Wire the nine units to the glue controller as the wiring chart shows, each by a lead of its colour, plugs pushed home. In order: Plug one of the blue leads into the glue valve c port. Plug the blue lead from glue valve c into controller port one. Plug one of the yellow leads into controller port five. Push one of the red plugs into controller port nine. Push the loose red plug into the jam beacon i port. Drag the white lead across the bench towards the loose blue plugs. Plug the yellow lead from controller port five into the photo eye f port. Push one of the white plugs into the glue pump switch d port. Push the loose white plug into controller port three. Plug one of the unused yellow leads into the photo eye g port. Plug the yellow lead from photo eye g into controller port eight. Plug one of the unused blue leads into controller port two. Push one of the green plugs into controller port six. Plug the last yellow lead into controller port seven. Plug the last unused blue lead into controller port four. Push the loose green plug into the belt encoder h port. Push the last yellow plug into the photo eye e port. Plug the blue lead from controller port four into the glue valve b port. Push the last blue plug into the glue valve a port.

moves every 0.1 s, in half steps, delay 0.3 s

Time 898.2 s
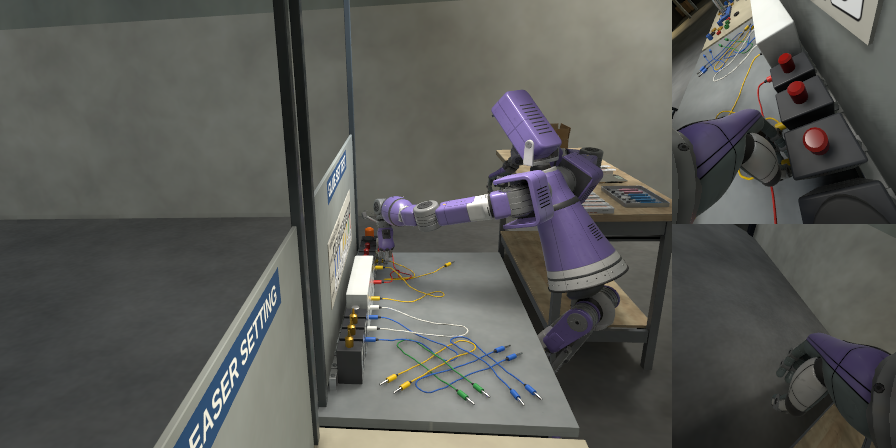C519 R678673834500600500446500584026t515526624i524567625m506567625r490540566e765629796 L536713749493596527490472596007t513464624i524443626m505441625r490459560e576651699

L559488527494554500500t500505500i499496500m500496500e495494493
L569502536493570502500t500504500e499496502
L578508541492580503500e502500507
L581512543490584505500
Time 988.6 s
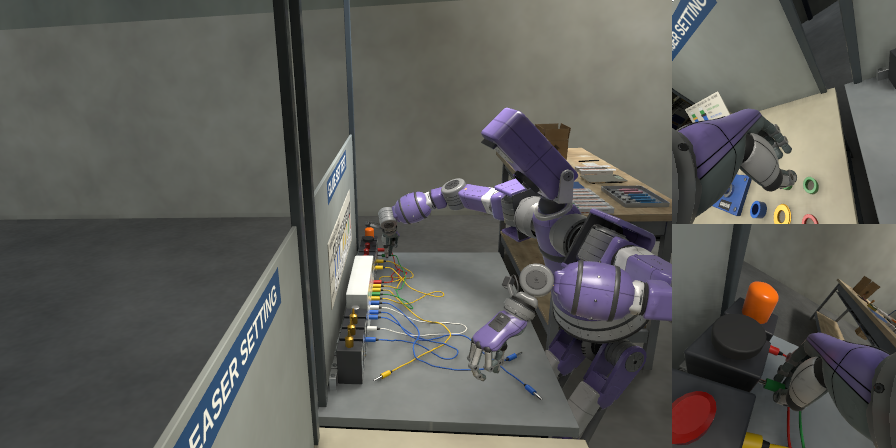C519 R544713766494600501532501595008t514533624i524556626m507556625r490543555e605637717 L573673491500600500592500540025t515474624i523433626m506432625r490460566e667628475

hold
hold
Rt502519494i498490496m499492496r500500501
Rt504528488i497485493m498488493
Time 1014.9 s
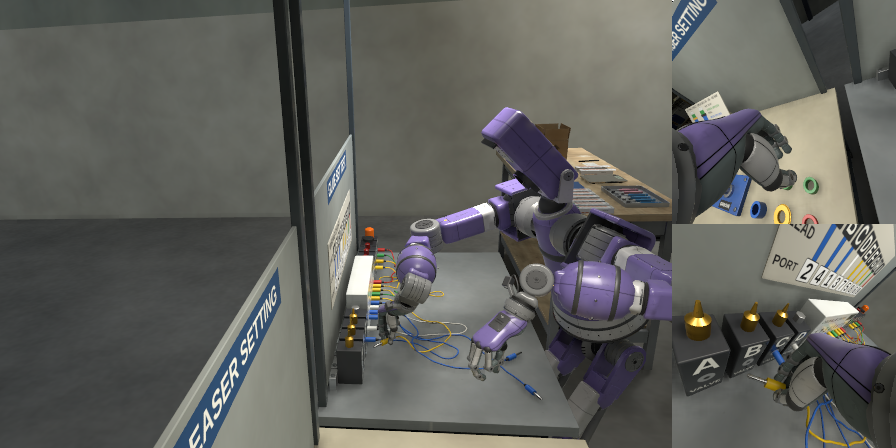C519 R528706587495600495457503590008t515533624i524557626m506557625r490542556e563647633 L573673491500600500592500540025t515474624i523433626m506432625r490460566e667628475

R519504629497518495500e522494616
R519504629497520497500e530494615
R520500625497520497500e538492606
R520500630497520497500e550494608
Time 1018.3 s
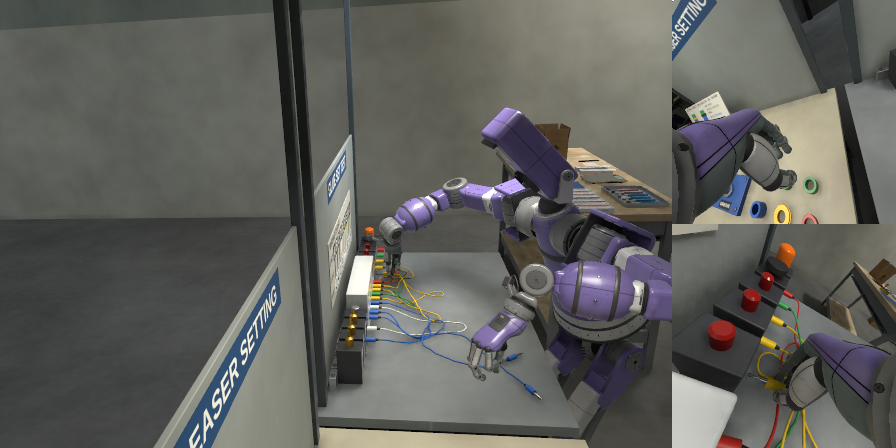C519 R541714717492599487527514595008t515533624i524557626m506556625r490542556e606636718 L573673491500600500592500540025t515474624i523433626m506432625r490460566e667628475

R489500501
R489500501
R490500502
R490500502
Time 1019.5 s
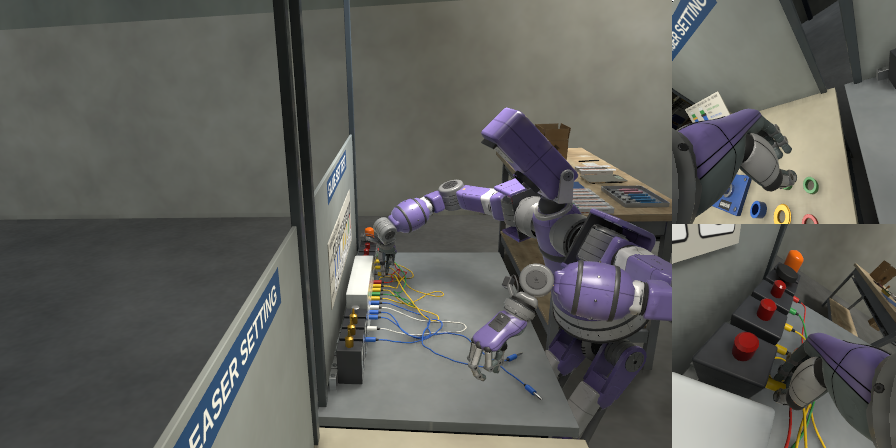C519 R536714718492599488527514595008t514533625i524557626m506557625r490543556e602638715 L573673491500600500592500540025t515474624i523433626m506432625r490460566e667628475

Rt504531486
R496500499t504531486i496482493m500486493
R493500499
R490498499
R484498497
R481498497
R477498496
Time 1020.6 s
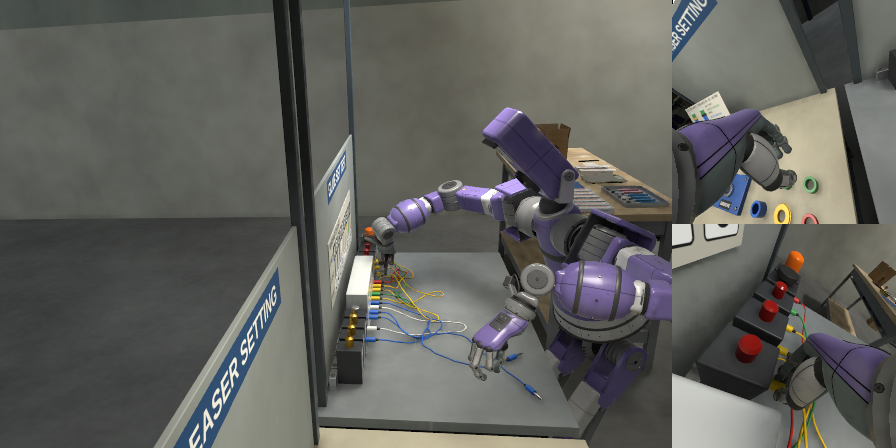C519 R534713718493599488528514595007t515534624i524556626m508556625r490543556e601638714 L574673491500600500592500540025t515474624i523433626m506432625r490460566e667628475

R477498496
hold
R479498497
R481498497
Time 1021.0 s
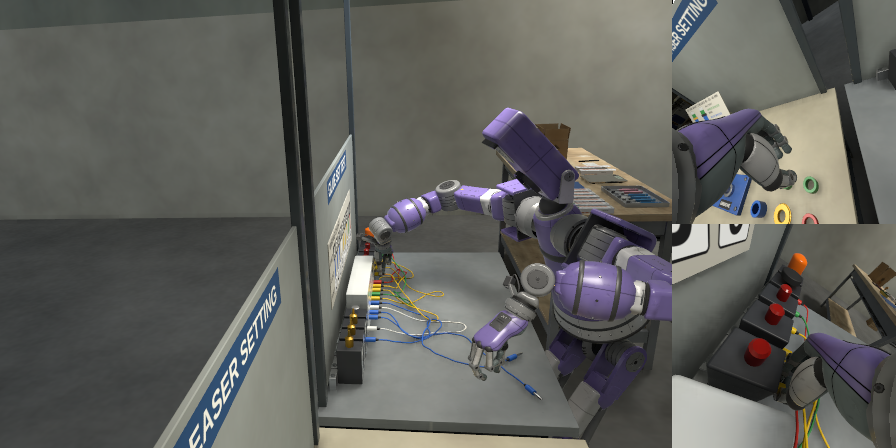C519 R533714719494599488528513595007t514534624i524556626m508556625r490543556e598637713 L574672491500600500592500540025t515474624i523433626m506432625r490460566e667628475

R487498497
R493498496
R493500496
R493500496
hold
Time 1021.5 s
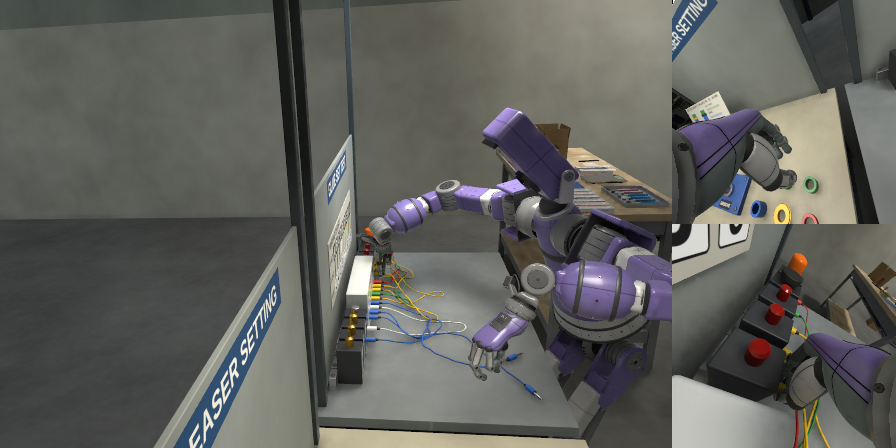C519 R533714719493599488528514595007t514534624i524556626m508556625r490543556e598637713 L574673491500600500592500540025t515474624i523433626m506432625r490460566e667628475

hold
R493498496t502520493i498489496m498492496 L495506515500504497500
R493496496t500503499i500498499m499498499 L494512532500512497500
R495488496t500499500i500501500m500501500 L491522560500522494500
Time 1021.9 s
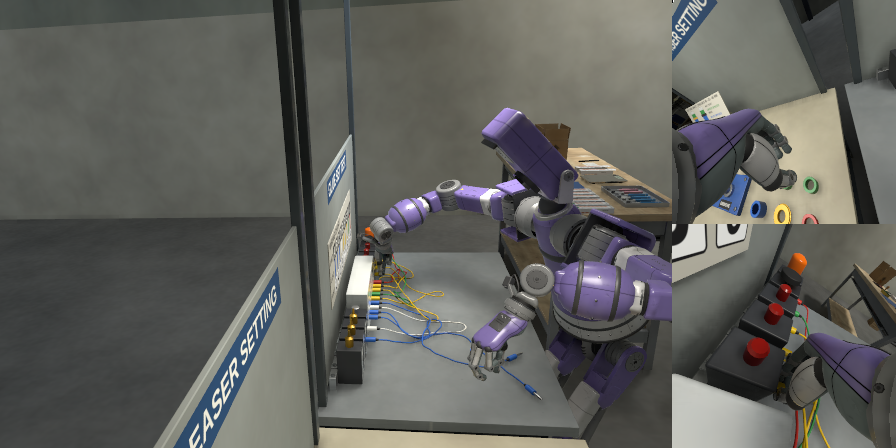C519 R533714719493599488528514595007t515534624i524556626m509556625r490543556e599637714 L574673491500600500592500540025t515474624i523433626m506432625r490460566e667628475

R501478496499496502500t500499500i499501500m501501500 L488532587501530493500
R510462488500490500500t500497500i499501500m501501500 L490540607499538492500
R518448476503482500500t500498500i500501500m500500499 L494544618499544492500e430482505
R517444459506466500500t500495500i500507499m499505500r500498504 L498546625500546494500e424480509
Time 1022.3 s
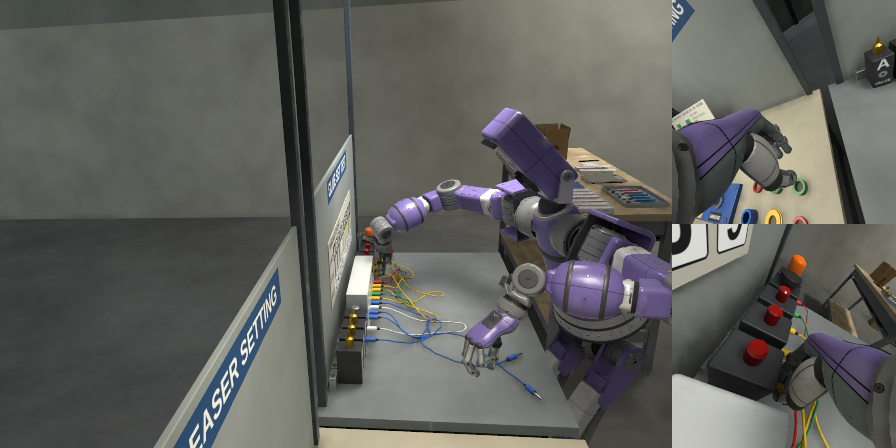C519 R533712718492599488527514595009t515534624i524558627m508559625r490543556e599637714 L572676501503600500596497529025t515474624i523433626m506432625r490460566e664627475

R510444443507450498500t500493500i500509499m499509500r500499505 L503546626501548496500e418484516
R504448427508436497500t500495500m498508501r500499506 L507548621501548496500
R501448419510428498500r500499506 L511546617501546498500
R499450415508424499500i500501500 L516548616503548500500
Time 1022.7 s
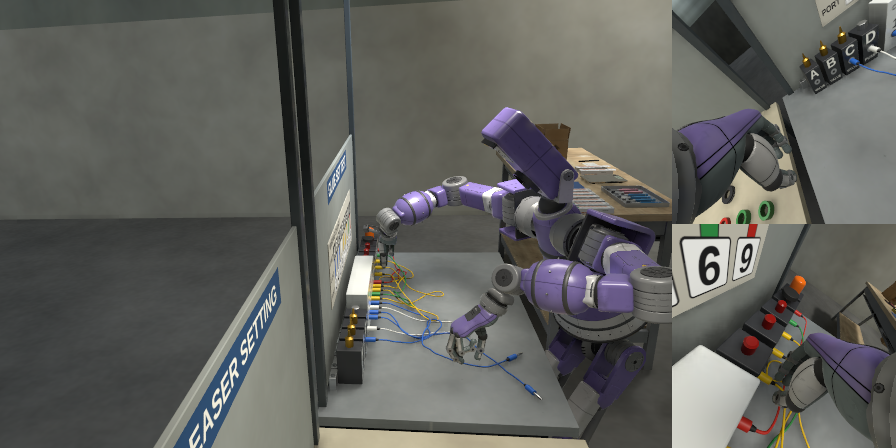C519 R536701711495599489507511599017t515530624i524562626m508561625r490542558e605634717 L571686527508600497600492496025t515474624i523433626m506432625r490460566e649624476

R499450415506420500500r500499503 L522548616504550501500
R495452414504418501500 L526548614506550502500e423520537
R492454414504416501500 L529548611507548504500e425526544
R490454413503412503500 L533550612509550502500e427536548
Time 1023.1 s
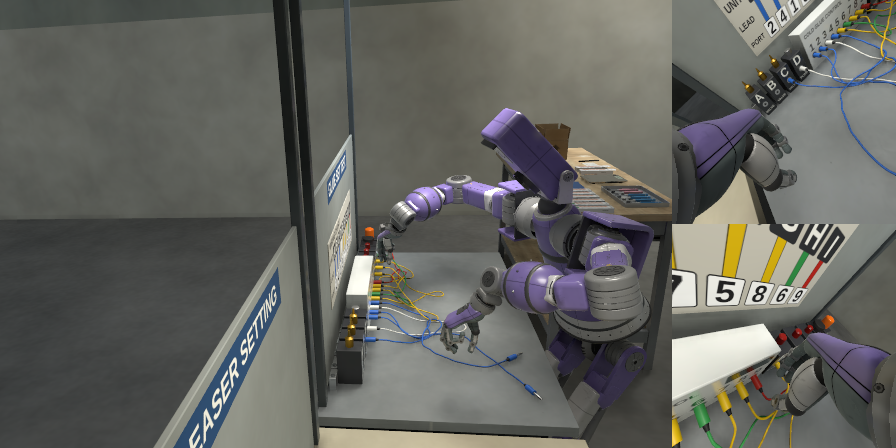C519 R536689694500600495454504589027t515526624i523568626m506567626r490540565e608633719 L574697553508599494591490461025t515474624i523433626m506432625r490460566e630624481

R489456414502412501500 L538550606510550501500e435542552
R490460420502418501500 L539546596511548502500e446542548
R488466431499428502500 L535540582511542502500
R491478452497448500500 L524528555508528499500
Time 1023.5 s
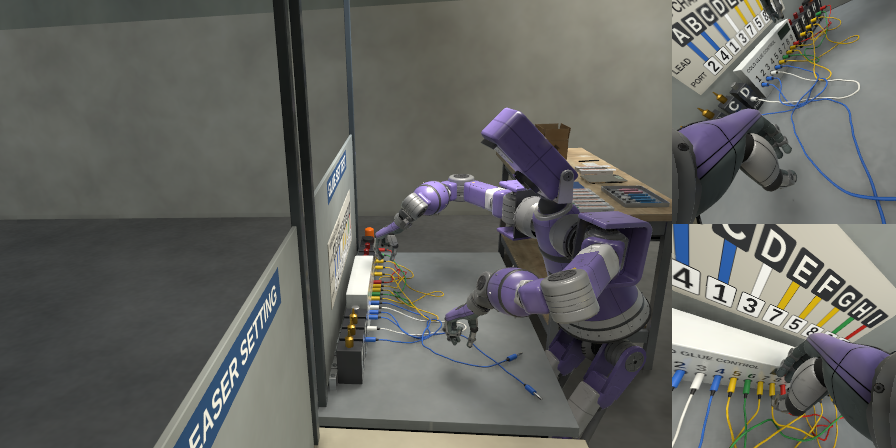C519 R535680675501600500410501544027t515526624i523568626m506567626r490540566e610632719 L581707577505600496571494430025t515474624i523433626m506432625r490460566e613630491

R492484469497468500500 L515516534506518500500
R496494486497486500500 L505508515504508501500
hold
R500500500500500500500
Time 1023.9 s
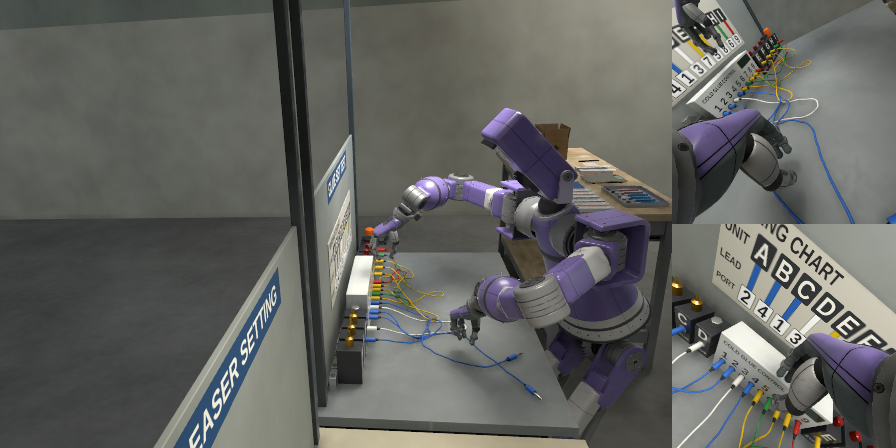C519 R533673663500600501400500498027t515526624i523568626m506567626r490540566e609631719 L588715593505600501550499413025t515474624i523433626m506432625r490460566e603638501

hold
hold
B499501501
B491504510
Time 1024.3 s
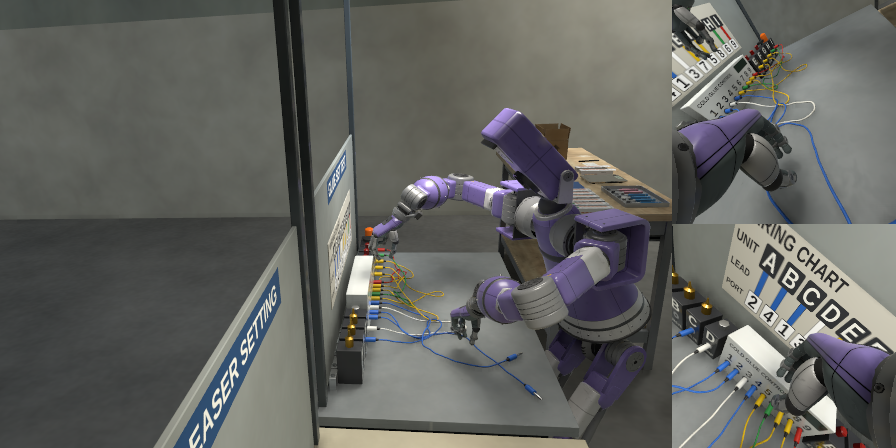C519 R532672661500600500400500494027t515526624i523568626m506567626r490540566e608631719 L588715594504600503548500412025t515474624i523433626m506432625r490460566e603639502

R502500501 B477510526
B465516540
L510496498 B459519547
B461518545
B472513532
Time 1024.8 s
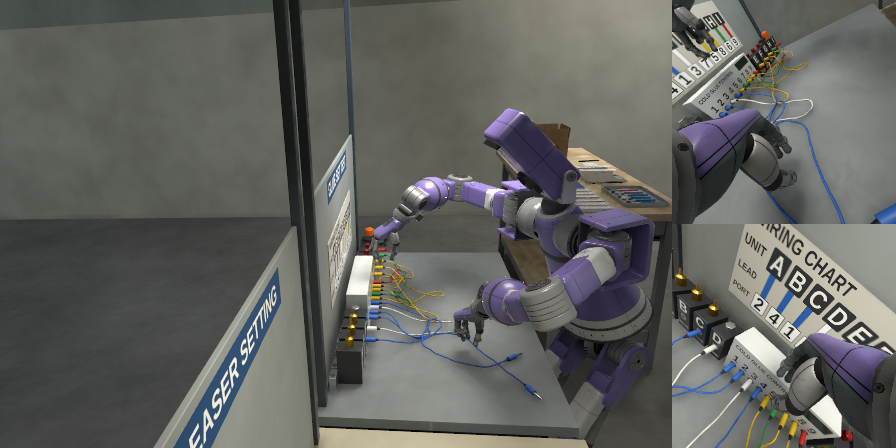C519 R534673656500600500400500491027t515526624i523568626m506567626r490540566e609631716 L592716591505600503551500414025t515474624i523433626m506432625r490460566e611639499

B488505514
R490506502
hold
hold
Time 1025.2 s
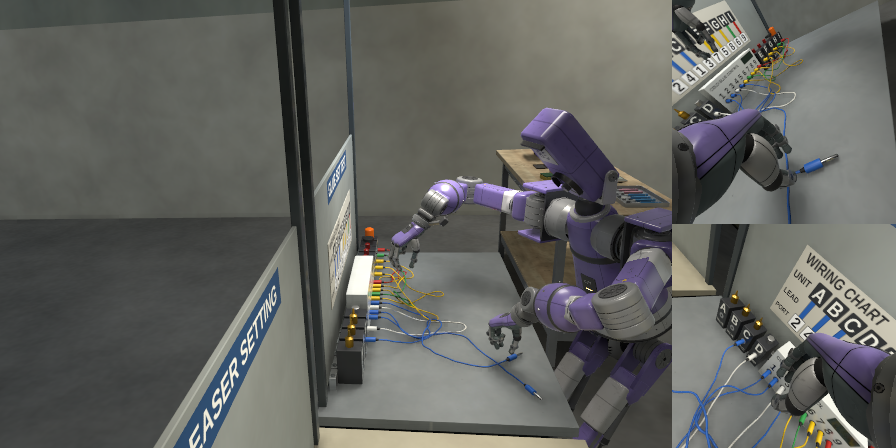C519 R548672636499600500402499478027t515526624i523568626m506567626r490540566e612631705 L614715578503600504561501421025t515474624i523433626m506432625r490460566e642639489

hold
hold
hold
hold
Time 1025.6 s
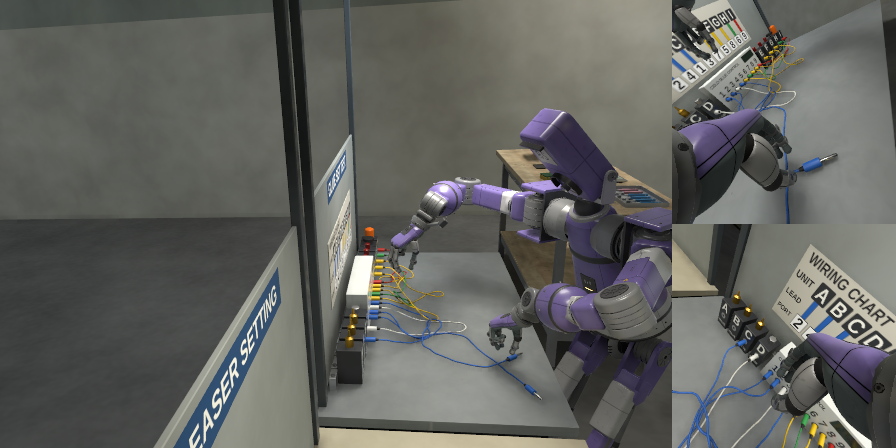C519 R546673636500600500402500478027t515526624i523568626m506567626r490540566e612631705 L612715578504600504561500421025t515474624i523433626m506432625r490460566e642639490

L510516506
L520532514500502500500
L520538514
L511536509t500497500i500503500m501502500
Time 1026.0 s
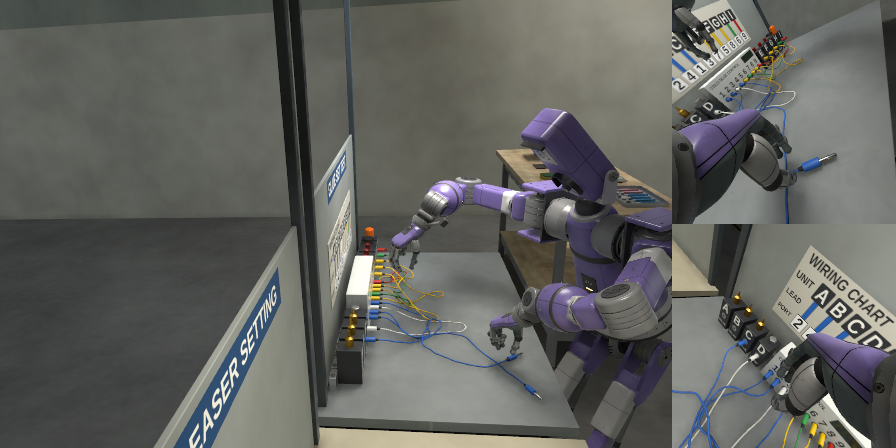C519 R547673636500600500403500478027t515526624i523568626m506567626r490540566e612631704 L613715578504600504561500421025t515474624i523433626m506432625r490460566e642639490

L505528504t500495500i500505500m501505500
L502518501t500495500i500506500
L500510500t500495500i500506500m500505500
Lt500495500i500506500m500505500
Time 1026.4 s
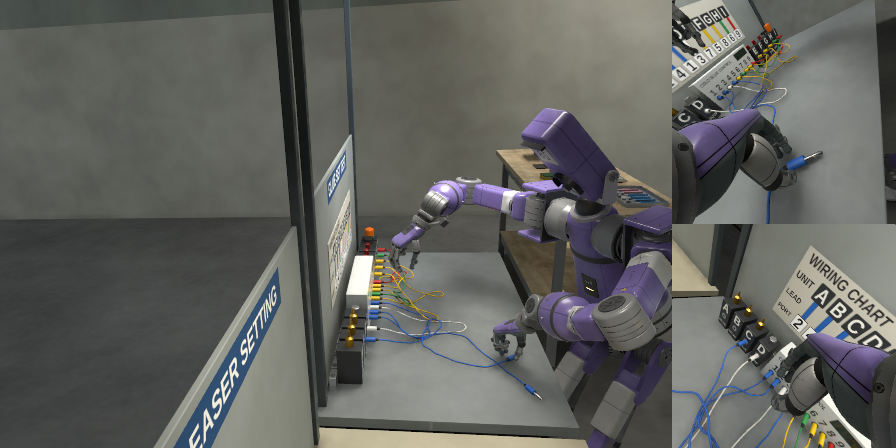C519 R547673636500600500403500478027t515526624i523568626m506567626r490540566e612631704 L616723581504600503561500421024t515473624i523434626m506433625r490460566e643647491

Lt500495500i500506500m500505500
L500504500t500499499i500501499m500505500
Lt500499499m500505500
Lt500492498i499505499m499501499r500500499
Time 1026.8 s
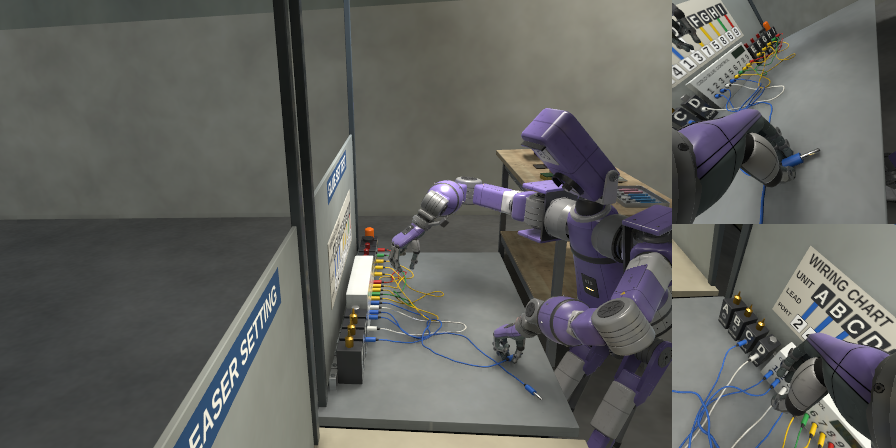C519 R547672636500600500403500478027t515526624i523568626m506567626r490540566e612631704 L617725581504600504561500421013t515468625i524441626m507439625r490460566e643649491

Lt501485496i499508498m499503498r500500497
Lt502481494i499509497m499504497
Lt502483495m500505498r500500497
Li498509497m500505498r500500497
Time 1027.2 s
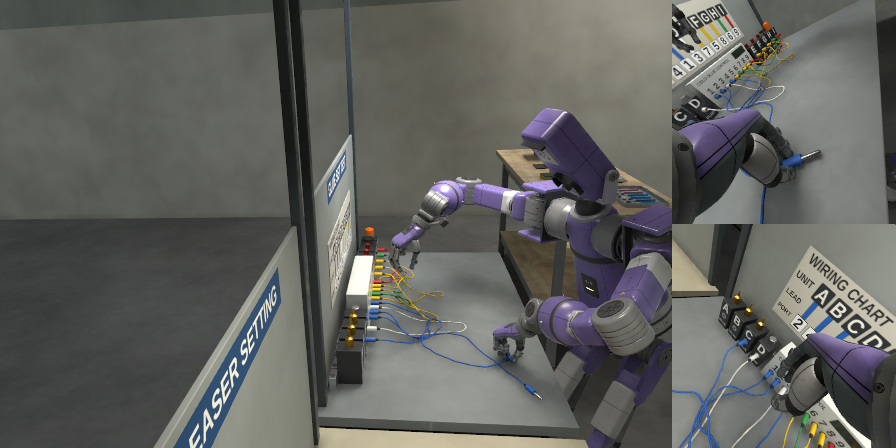C519 R547673636500600500402500478027t515526624i523568626m506567626r490540566e612631704 L616725581504600504561501421011t515468625i524443625m507443625r490460566e643649491

L501500498r500500497
L501492498
L500478500r500499497
L500452500
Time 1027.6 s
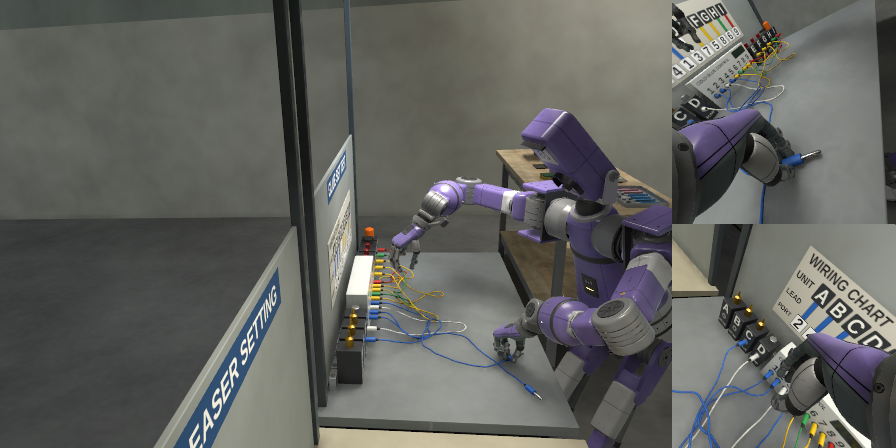C519 R547673636500600500403500478027t515526624i523568626m506567626r490540566e612631704 L617725581504600503561500421008t515466624i525443626m506442625r490460562e643649491

L497434497500498500500e493444496
L491432489500488500500i498510496r500499498
L483440480500476497500
L470460464503460497500
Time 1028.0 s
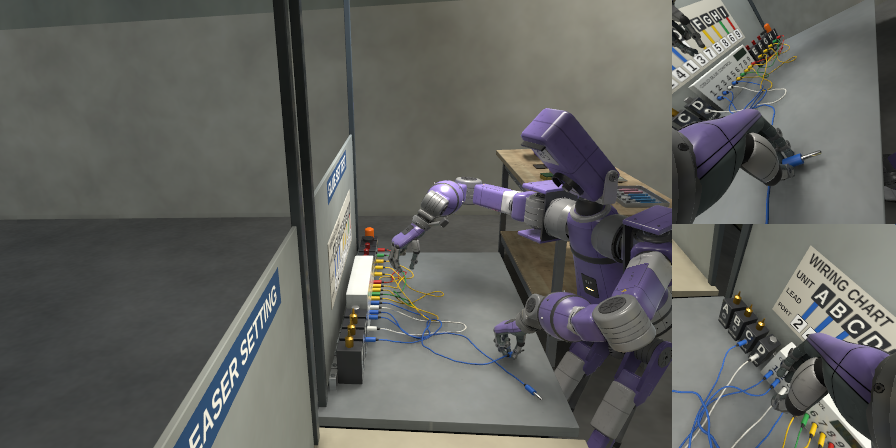C519 R547673636500600500403500478027t515526624i523568626m506567626r490540566e612631704 L617720581504600504561500421008t515466625i524443626m506442625r490459558e643646490

L459480449503444497500i498509497m499506497r500499499
L453494438503432497500e533520480
L448498435503424500500e525520487
L449500433503420500500e514522493
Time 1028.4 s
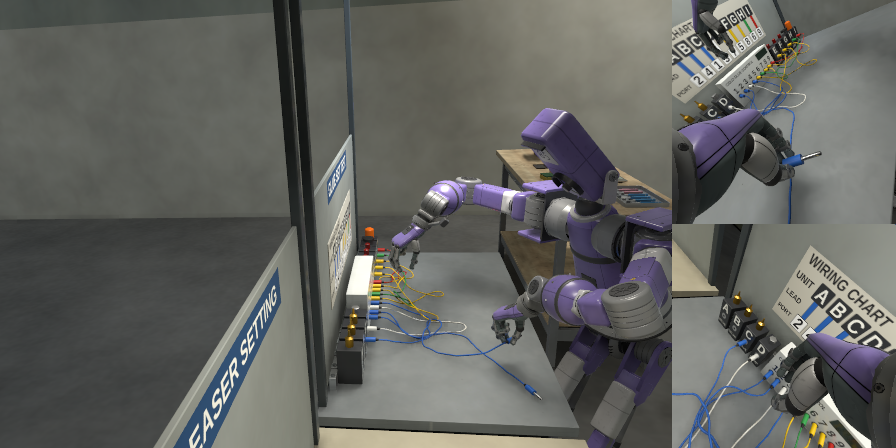C519 R547672636500600500403500478027t515526624i523568626m506567626r490540566e612631704 L613707577504600505574500433008t514466625i525444626m506442625r490458556e646638487

L451500434501420498500e502524501
L452500436500418500500e491520508
L452500436499418502500e481518516
L455500435499416502500e475516520
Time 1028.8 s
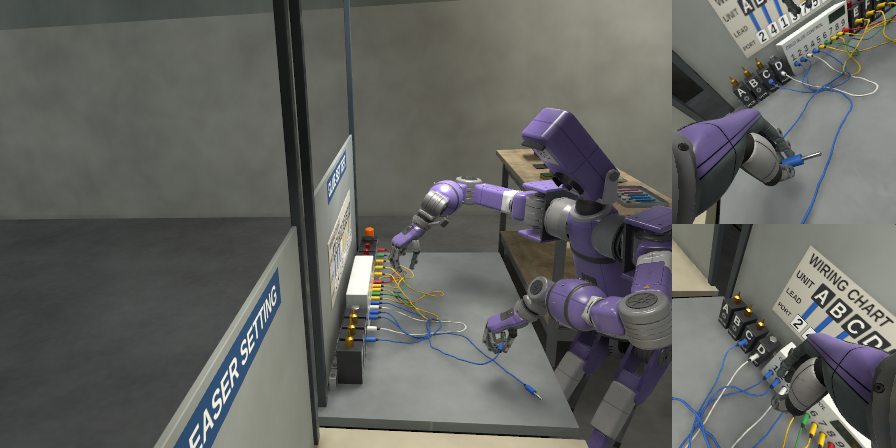C519 R547673636500600500402500478027t515526624i523568626m506567626r490540566e612631704 L602706563502600509598500482008t514466625i525443626m506442625r490457556e651642484

L458502438497416500500e469516524
L458502438498414499500e463518534
L460502442498414499500e462518536
L462500443496414499500e459516539
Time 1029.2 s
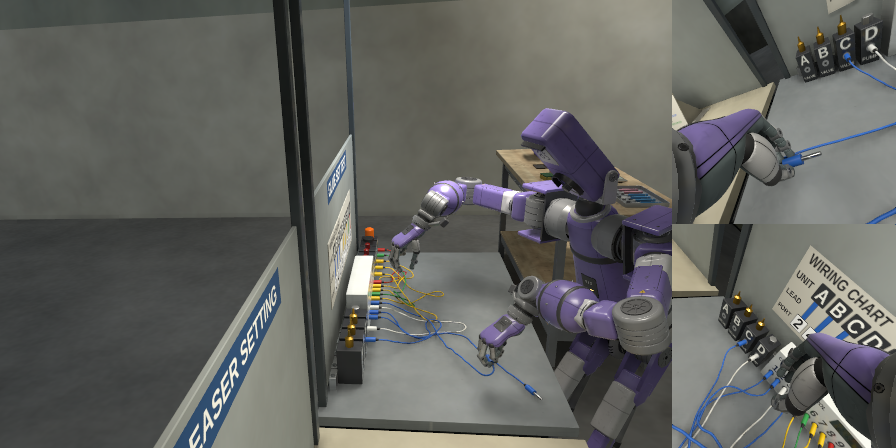C519 R547673636500600500402500478027t515526624i523568626m506567626r490540566e612631704 L592706548496599510591499542008t514466625i525444626m506442625r490457556e649646486

L463502442497412497500e456504542
L464502443498410496500e452476541
L466500444498412496500e448454542
L472500450498422496500e456456539
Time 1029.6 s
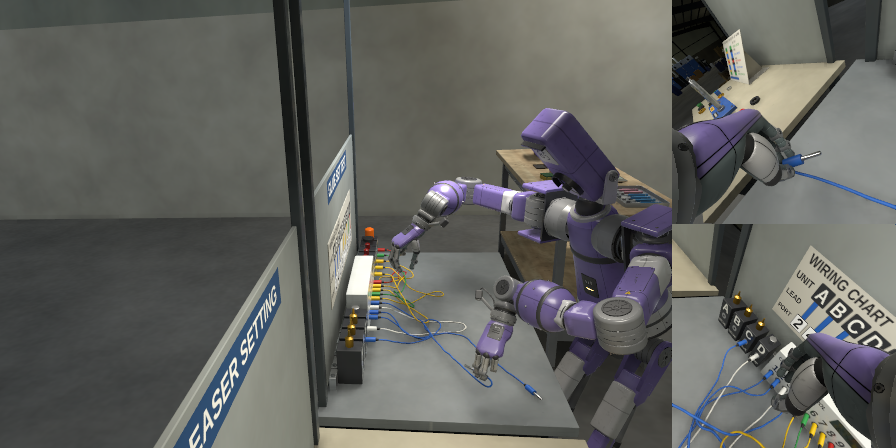C519 R547673636500600500402500478027t515526624i523568626m506567626r490540566e612631704 L583706535492600505547499588008t514466625i525443626m506442625r490457556e641650493

L477498456500432497500e466468537
L483498470498454499500e477480527
L490500481498472499500e487490518
L497502492498488499500
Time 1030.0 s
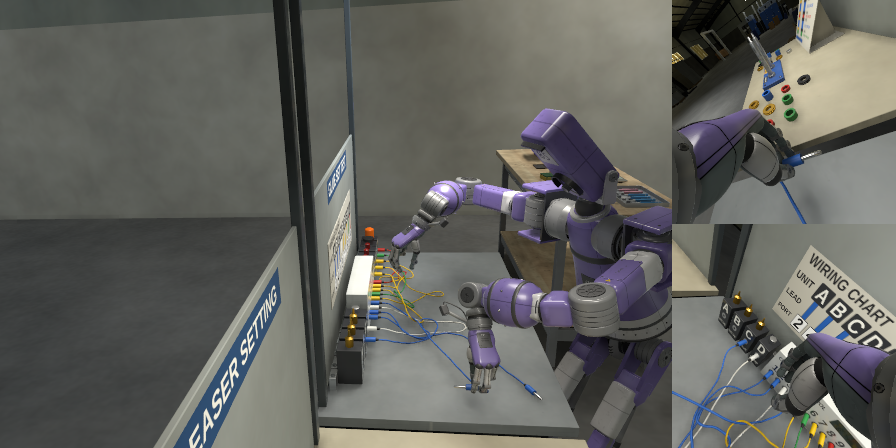C519 R547673636500600500402500478027t515526624i523568626m506567626r490540566e612631704 L576707523494600500484499599008t515466625i525443626m506443625r490457556e631643502

L498498499
hold
hold
hold
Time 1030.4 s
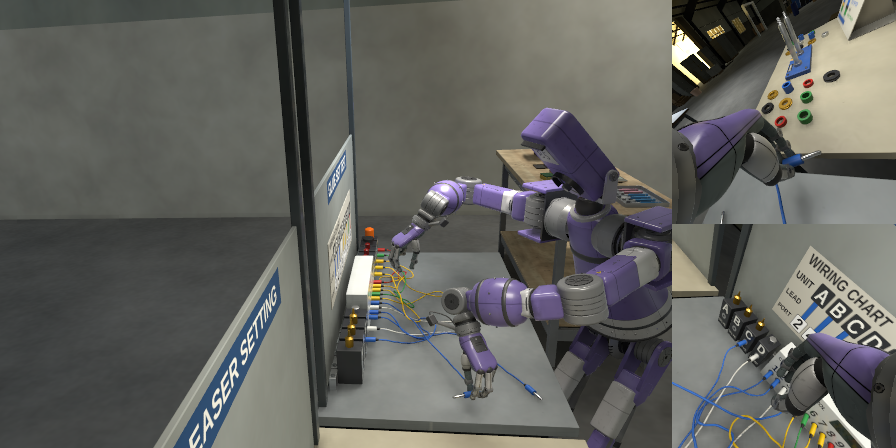C519 R547672636500600500403500478027t515526624i523568626m506567626r490540566e612631704 L574706518495600498460500592008t515466625i525443626m506443625r490457556e628640506

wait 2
B501500499
B503496492
B508489477
B514481460
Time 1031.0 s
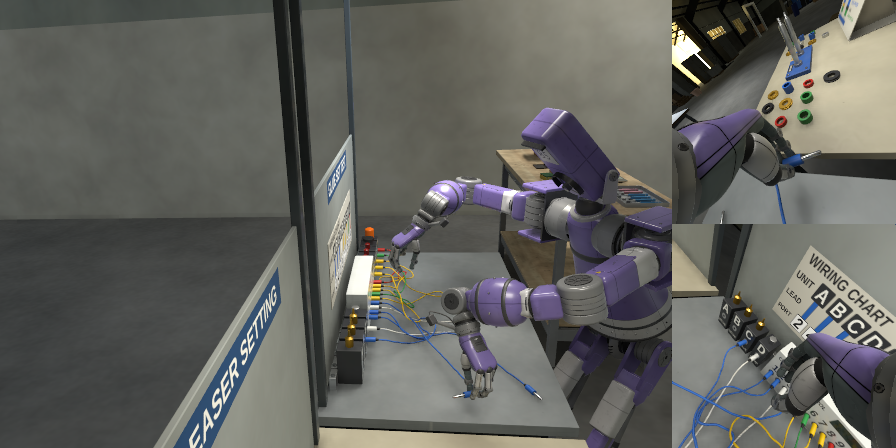C519 R547673636500600500403500478027t515526624i523568626m506567626r490540566e612631704 L574706518495600498460500592008t515466625i525443626m506443625r490457556e628640506

B519474445
B521470437
B522469434
B520471438
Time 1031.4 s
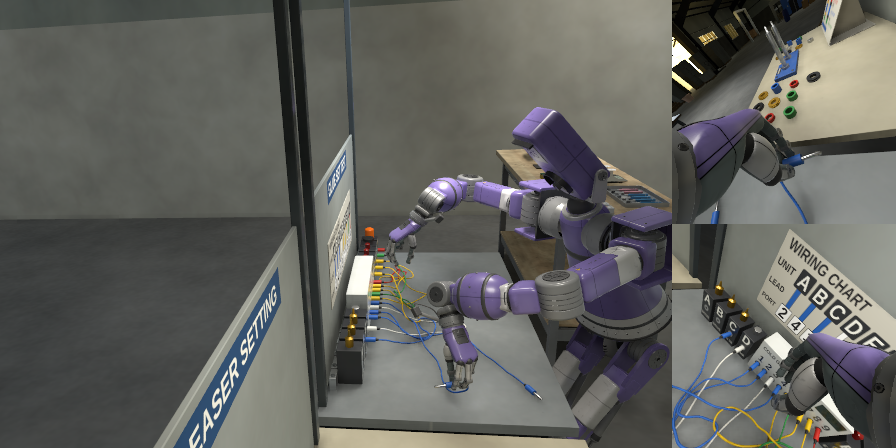C519 R545672651500600500401500486027t515526624i523568626m506567626r490540566e615631712 L561706532495600499468500595008t515466625i525443626m506443625r490457556e617640513

B518474444
B514480458
L503500497502500501500 B509488473
hold
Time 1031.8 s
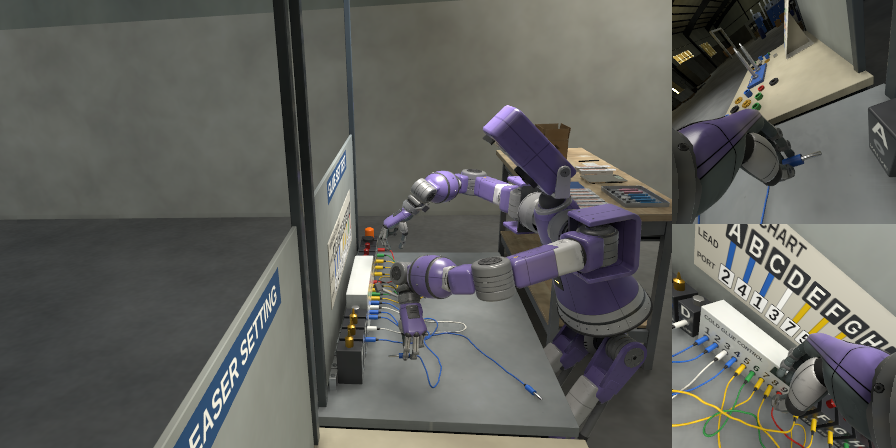C519 R543673687500600500400500506027t515526624i523568626m506567626r490540566e624631733 L537706567495600499487500599008t515466625i525443626m506443625r490457556e588640537

hold
hold
hold
hold
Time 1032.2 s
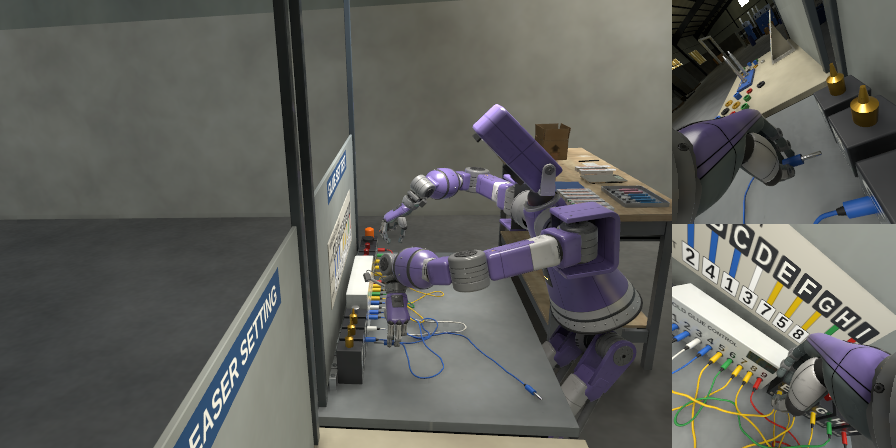C519 R545673699500600500401500512027t515526624i523568626m506567626r490540566e630631742 L530707580495600500494500600008t515466625i525443626m506443625r490457556e577640550

hold
hold
L502504501501494498500
L502510504503488497500
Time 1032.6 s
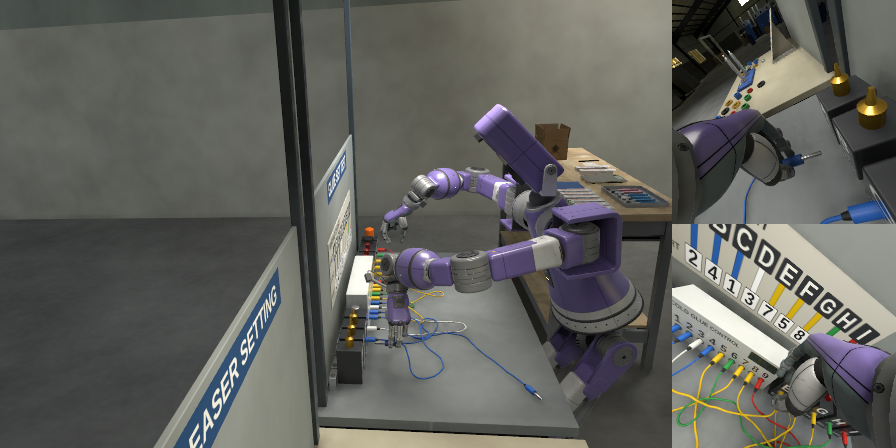C519 R545673698500600500401500512027t515526624i523568626m506567626r490540566e630631741 L531707579495600500494500600008t515466625i525443626m506443625r490457556e578640549

L492522506
L478532505
L472530502499506502500
L475522502497512503500
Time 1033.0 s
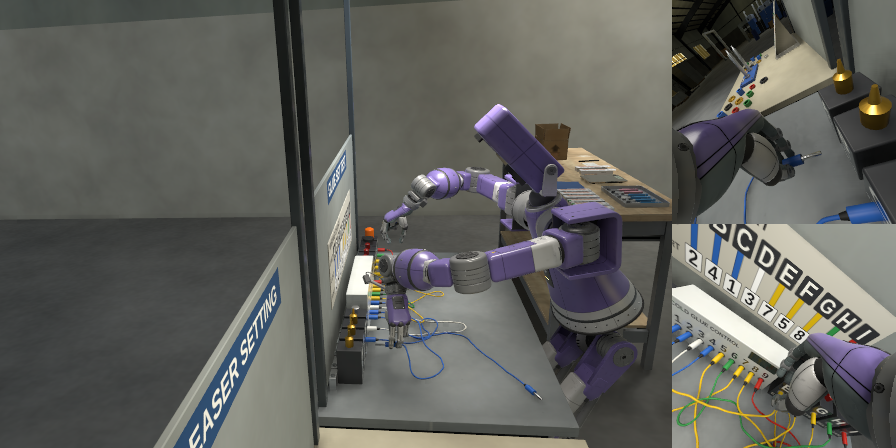C519 R545673698500600500401500512027t515526624i523568626m506567626r490540566e630631741 L531708580496600501488499599008t515466625i525443626m506443625r490457556e577641550

L486512501
L494504500
hold
hold
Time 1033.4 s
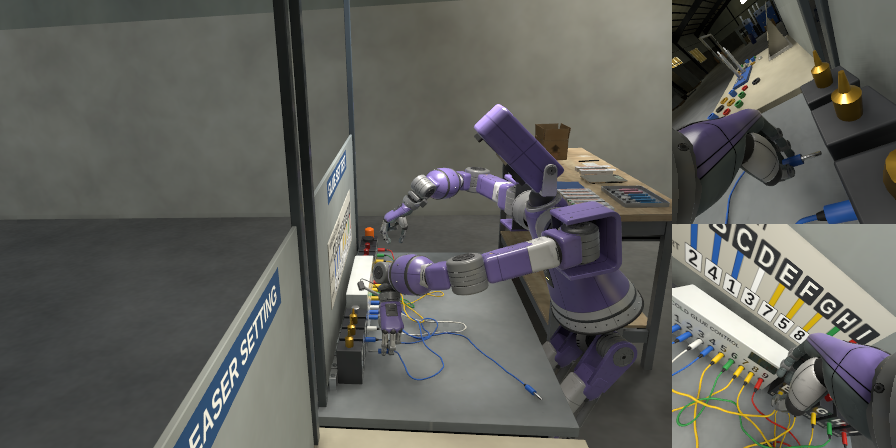C519 R545673698500600500401500512027t515526624i523568626m506567626r490540566e630631741 L525714580495600500493500600008t515466625i525443626m506443625r490457556e577645555

hold
L497498500500498503500
L493496499502494507500
L490498499
L489500501
L489500504
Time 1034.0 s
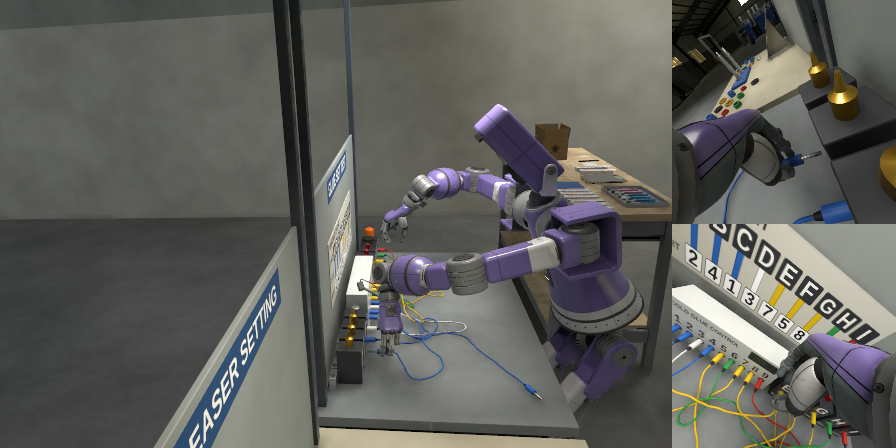C519 R545673698500600500401500512027t515526624i523568626m506567626r490540566e630631741 L525714580494600500493499600008t515466625i525443626m506443625r490457556e577645556

L489500504
L490500502499500502500
L489500501
L489500501
